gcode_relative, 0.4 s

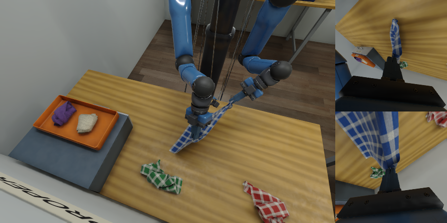R 604 43 234, 44 8 -90, 37 89 26, 2. L 367 164 232, 36 -59 -73, 54 76 -36, 2. Base. Camera 909 60 885, -49 -22 -84, -35 94 -4

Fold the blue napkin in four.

T1 G91 G1 X11.5 Y25.1 Z-19.3 A0.0 B0.0 C0.0 S2.9
T2 G91 G1 X11.4 Y24.5 Z-18.4 A3.7 B0.2 C0.5 S2.9
